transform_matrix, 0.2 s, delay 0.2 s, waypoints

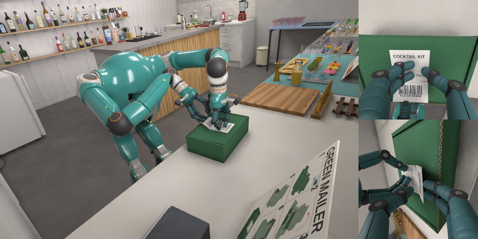R 541 75 906, 72 18 -68, -66 -15 -74, 17, tips 0 -17 145, 12 17 146, -12 17 146. L 617 74 892, 0 6 -100, 22 -97 -6, 12, tips 0 14 145, 12 -15 146, -12 -15 146. Base. Camera 1108 -488 1326, -71 52 -47, 63 77 -11
right matrix: 0.232 -0.658 0.716 0.541 -0.973 -0.150 0.177 0.075 -0.009 -0.738 -0.675 0.906; gripper: 0.017; thumb: 0.000 -0.017 0.145; index: 0.012 0.017 0.146; middle: -0.012 0.017 0.146
left matrix: 0.976 0.218 0.003 0.617 0.218 -0.974 0.059 0.074 0.016 -0.057 -0.998 0.892; gripper: 0.012; thumb: 0.000 0.014 0.145; index: 0.012 -0.015 0.146; middle: -0.012 -0.015 0.146
base: 0.000 0.000 0.000

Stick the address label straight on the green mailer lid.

right matrix: 0.231 -0.661 0.714 0.535 -0.973 -0.151 0.175 0.073 -0.008 -0.735 -0.678 0.905; gripper: 0.016; index: 0.012 0.016 0.145
left matrix: 0.974 0.227 -0.002 0.618 0.226 -0.972 0.065 0.076 0.012 -0.064 -0.998 0.886; gripper: 0.018; thumb: 0.000 0.021 0.147
